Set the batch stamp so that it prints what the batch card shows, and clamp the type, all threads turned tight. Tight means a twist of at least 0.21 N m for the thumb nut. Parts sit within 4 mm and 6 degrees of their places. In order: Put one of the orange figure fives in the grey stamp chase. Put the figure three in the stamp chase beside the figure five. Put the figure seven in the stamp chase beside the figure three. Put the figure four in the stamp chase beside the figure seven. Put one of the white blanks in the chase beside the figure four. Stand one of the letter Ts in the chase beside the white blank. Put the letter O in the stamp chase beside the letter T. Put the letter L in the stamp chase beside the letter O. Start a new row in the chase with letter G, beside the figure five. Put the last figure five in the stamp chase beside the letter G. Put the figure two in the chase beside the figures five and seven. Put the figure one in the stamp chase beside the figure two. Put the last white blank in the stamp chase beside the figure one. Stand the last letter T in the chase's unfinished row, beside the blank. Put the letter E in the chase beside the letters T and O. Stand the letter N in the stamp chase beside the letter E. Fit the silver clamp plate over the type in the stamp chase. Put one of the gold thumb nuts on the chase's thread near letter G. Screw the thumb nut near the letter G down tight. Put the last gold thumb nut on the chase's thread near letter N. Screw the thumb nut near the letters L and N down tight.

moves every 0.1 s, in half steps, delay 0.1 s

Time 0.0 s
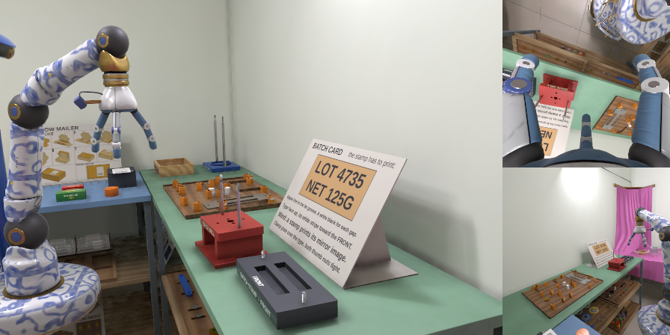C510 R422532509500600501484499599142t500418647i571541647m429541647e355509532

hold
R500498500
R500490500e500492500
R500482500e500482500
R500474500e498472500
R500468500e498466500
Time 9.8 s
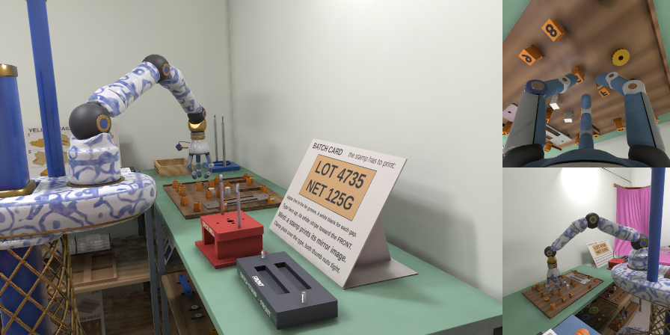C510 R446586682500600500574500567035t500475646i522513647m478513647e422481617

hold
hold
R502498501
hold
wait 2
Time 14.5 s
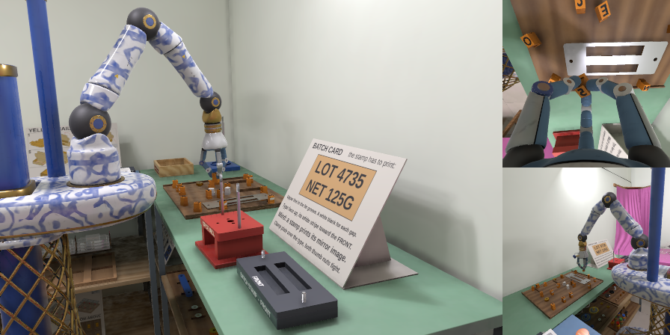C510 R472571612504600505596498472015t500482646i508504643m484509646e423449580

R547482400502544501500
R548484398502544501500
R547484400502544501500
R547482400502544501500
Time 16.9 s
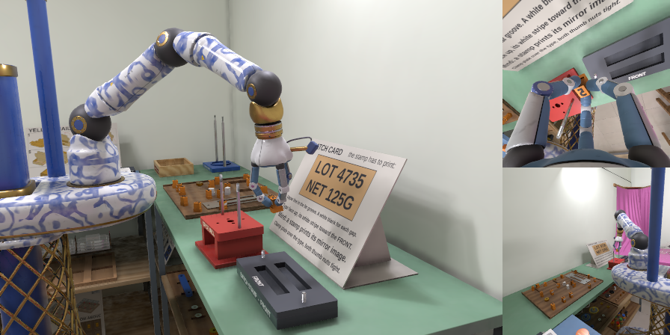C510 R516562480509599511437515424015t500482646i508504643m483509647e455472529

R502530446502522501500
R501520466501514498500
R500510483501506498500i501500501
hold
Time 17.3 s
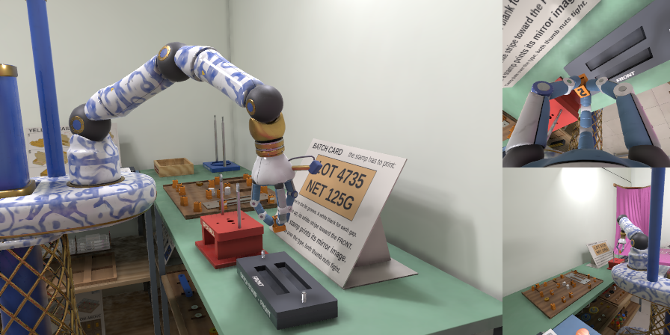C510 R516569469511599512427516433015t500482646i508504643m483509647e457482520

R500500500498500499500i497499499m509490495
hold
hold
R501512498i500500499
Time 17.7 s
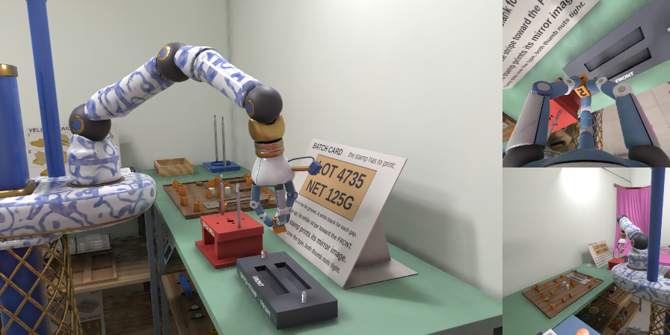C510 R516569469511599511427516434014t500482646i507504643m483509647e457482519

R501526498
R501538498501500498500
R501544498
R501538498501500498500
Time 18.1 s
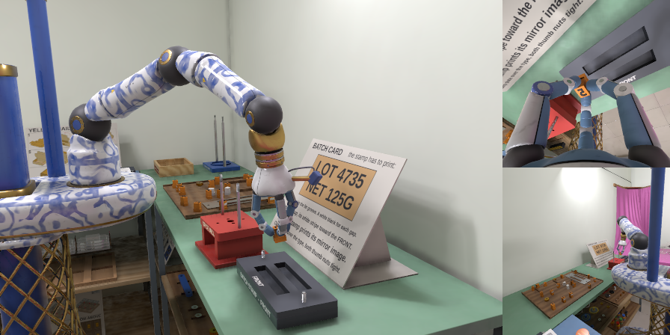C510 R516575469512599512427516434015t500482646i508504642m483509647e458484519

R503526499
hold
R500504500
hold
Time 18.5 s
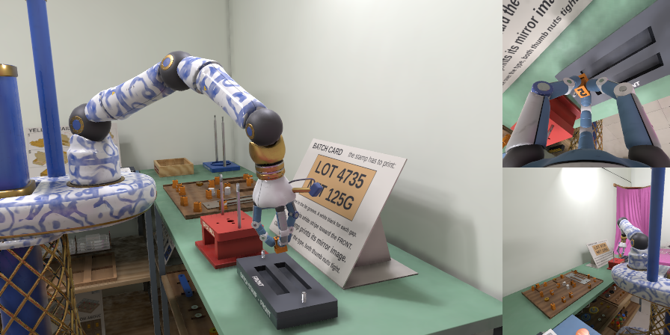C510 R517580468512599512427517434015t500482646i508504642m483509647e459487517

hold
R503502499500490500500
R503506499497482501500
R503512497495482502500
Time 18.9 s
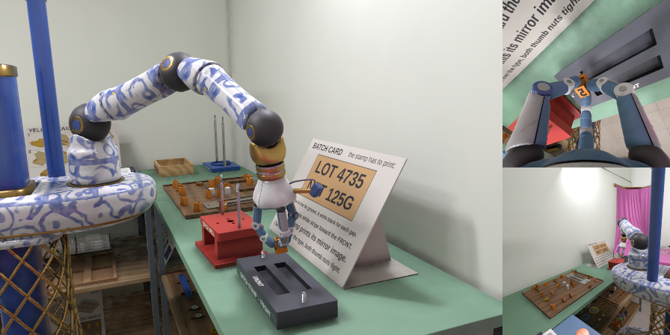C510 R517580468511599512430517430015t500482646i508504642m483509647e459488517

R503516499497486503500
R501522498497492501500i501499500m510490494
R501526498
R500520500i497499499m510491494
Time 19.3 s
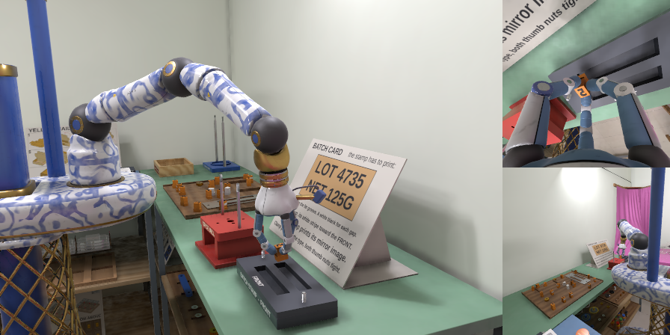C510 R517585468509599510437514424015t500482646i508504642m484509647e460491516

R500514500500500500500
R496508499i499500500m509490494
R496504499
R499504502498500506500
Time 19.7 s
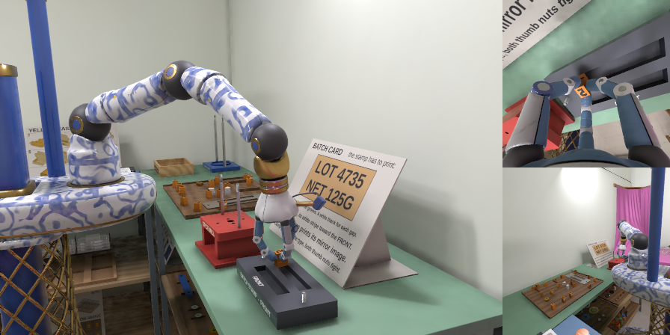C510 R517588468509599510437514424015t500482646i508504643m484510647e461493516

R503506503495500513500
R505508504495500515500
R504510506495500513500
R502508505497500509500
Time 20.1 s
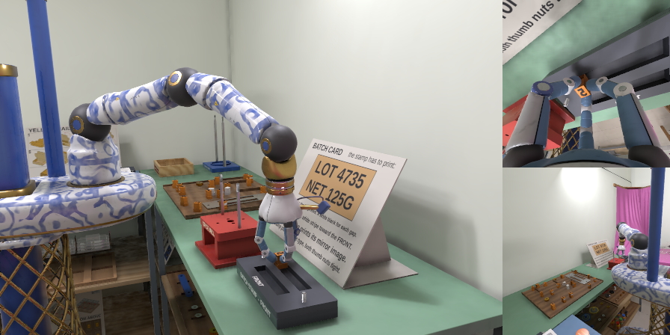C510 R517589468499600507436505424015t500482646i508504643m484510646e463499517

R501506503
hold
R500500500
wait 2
Rt500504498m504495498
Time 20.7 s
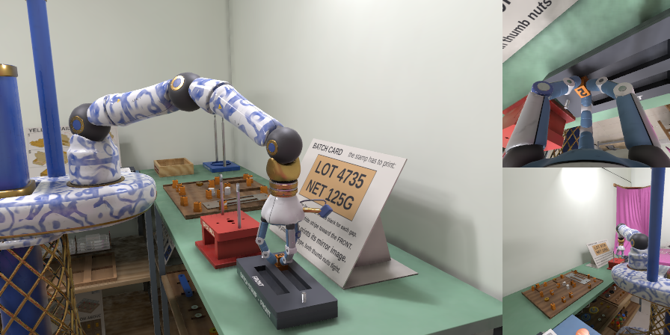C510 R517590469497600507436503424015t500482646i508504643m484510646e463500517

Rt500501500m501500500
Rt500499500i501501500m499500500
Rt500498500i502501500m499500500
Rt500498499i503502500m498500499
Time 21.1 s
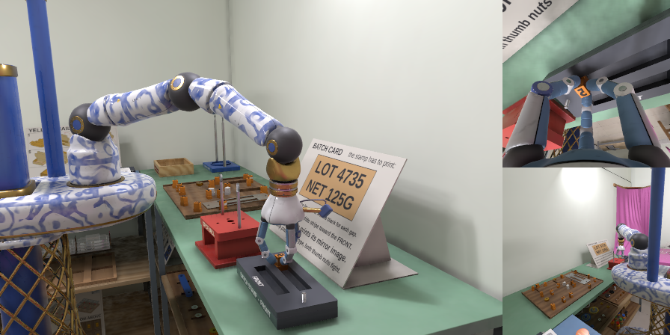C510 R517590469497600507436503424018t500480647i509505643m483511647e463500517

Rt500497499i503502500m498501499
Rt500496500i508505502m496502500
Ri509505503
Ri508505503m498501500
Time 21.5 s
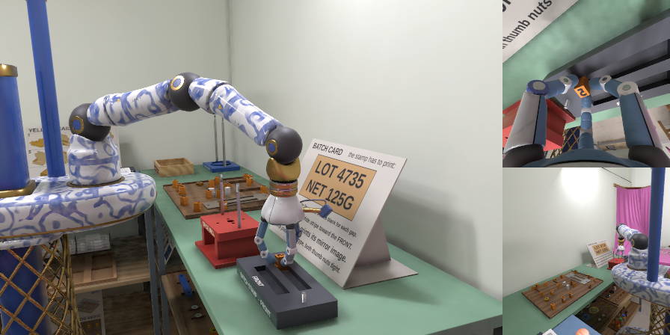C510 R517590469497600507436503424026t500477646i514508644m480512646e463500517

Ri505503502
hold
Ri502501501
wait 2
R500480500
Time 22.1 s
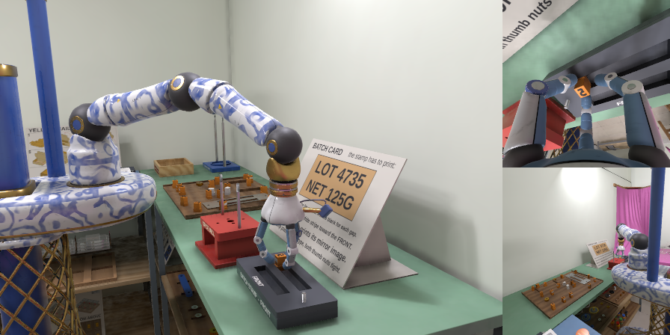C510 R517590469497600507436503424033t500476646i521512646m479513646e463500517

R501460504500498500500t500499500i501501500m499500500
R499446523501486498500
R496440543501474498500
R498432563501462498500
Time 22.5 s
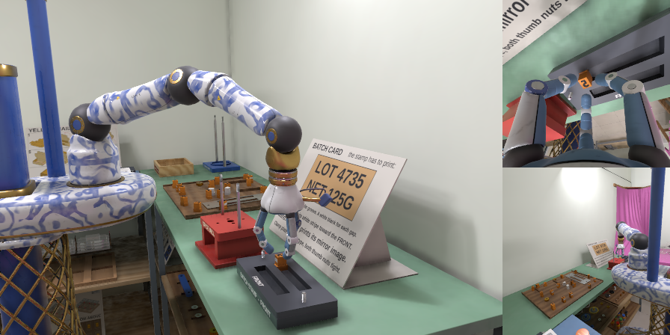C510 R517581472498600507441504419034t500475646i521512647m478513646e462490522

R495426575501454498500
R495424581501450498500
R495424583501450498500
R495434587501448498500
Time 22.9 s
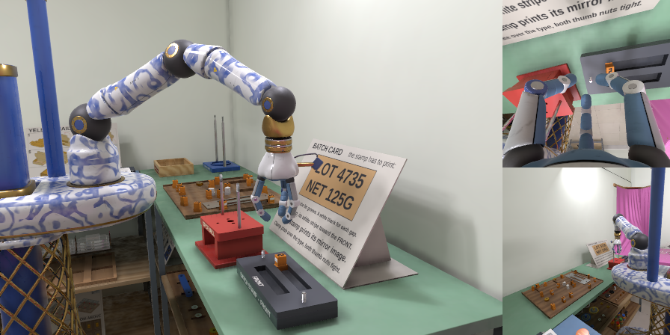C510 R516566488499600506471505404035t500475646i522513647m478513646e457473534

R496446592501444498500e472446558
R495470595500442500500e475458555
R494494597498442499500
R494512591501444498500
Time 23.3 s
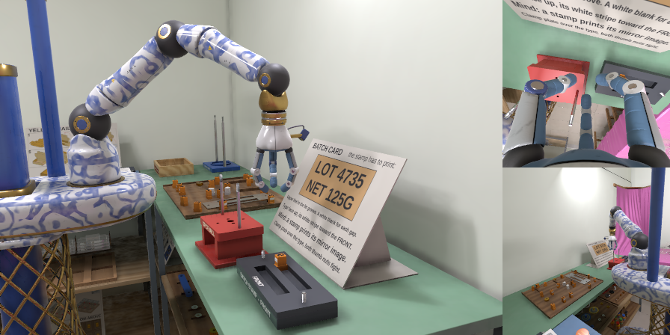C510 R515557505499600505507505400035t500475646i522513647m478513646e452465543

R495518581501452498500
R498518561500464500500
R499514540500474500500
R500508519
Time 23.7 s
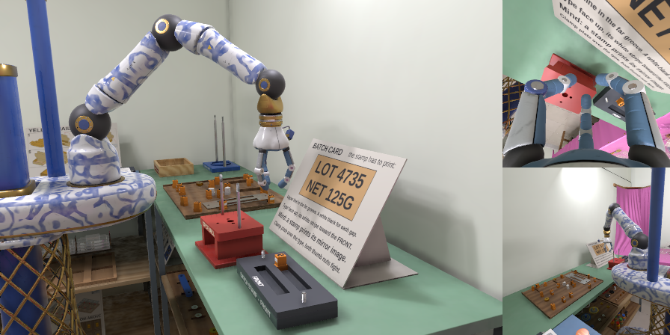C510 R514561523499600503544503410035t500475646i522513647m478513646e449461550

R498502506
hold
hold
hold
B500506500
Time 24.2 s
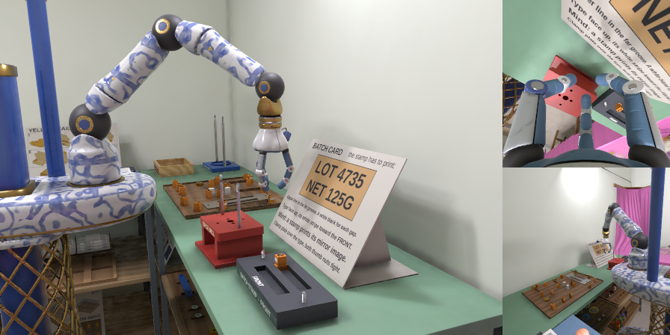C510 R514561525499600503547504412035t500475646i522513647m478513646e448460550

B501517500
B501529501
B501538501
R499498502500498500500 B500544500
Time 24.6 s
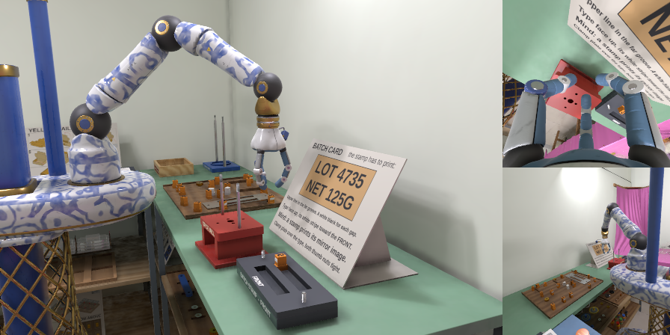C510 R511561533499600504547504412035t500475646i522513647m478513646e445460561

B500548500
B501548501
B501545501
B501538501
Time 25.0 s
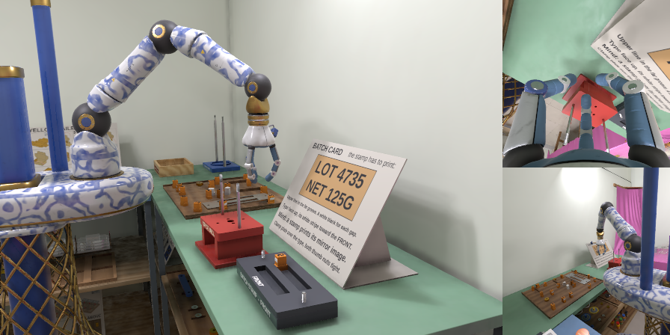C510 R506561551499600504547504412035t500475646i522513647m478513646e440461576

B501529501
B500517500
hold
hold
